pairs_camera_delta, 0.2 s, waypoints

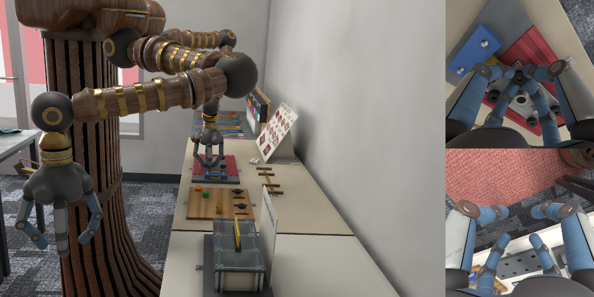R -349 198 821, -5 96 29, 93 -6 37, 60, tips 0 -40 179, 40 0 179, 0 40 179, -40 0 179. L -69 74 1784, -5 96 29, -99 -2 -10, 21, tips 0 21 178, 20 -5 178, -5 -20 178, -20 4 178. Base. Camera 644, 5 -96 -29

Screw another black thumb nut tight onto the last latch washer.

R: position x=+0 y=+0 z=+0 rotation rx=+0.0 ry=+0.0 rz=+0.0 grip=-1 thumb thumb_x=+0 thumb_y=+0 thumb_z=+0 index index_x=+0 index_y=+0 index_z=+1 middle middle_x=+0 middle_y=+0 middle_z=+1 ring ring_x=+0 ring_y=+0 ring_z=+1 | L: position x=+1 y=-2 z=+0 rotation rx=-1.3 ry=+22.6 rz=+6.9 grip=-15 thumb thumb_x=+0 thumb_y=-13 thumb_z=-7 index index_x=-20 index_y=+11 index_z=-12 middle middle_x=+10 middle_y=+20 middle_z=-12 ring ring_x=+21 ring_y=-10 ring_z=-13 | base forward=+0 left=+0 turn_left=+0.0
